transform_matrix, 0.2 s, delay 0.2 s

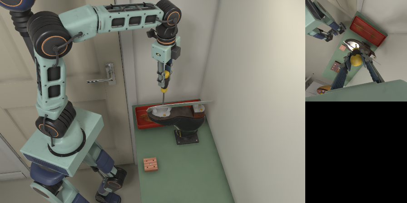R 335 297 1195, 1 0 -100, 24 97 0, 32. Base. Camera 539 -384 1891, -23 61 -76, 94 35 0
matrix: -0.971 0.239 0.006 0.335 0.239 0.971 -0.003 0.297 -0.007 -0.002 -1.000 1.195; gripper: 0.032
base: 0.000 0.000 0.000

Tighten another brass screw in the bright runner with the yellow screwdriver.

matrix: -0.600 0.800 0.017 0.335 0.800 0.600 -0.007 0.297 -0.016 0.010 -1.000 1.191; gripper: 0.000
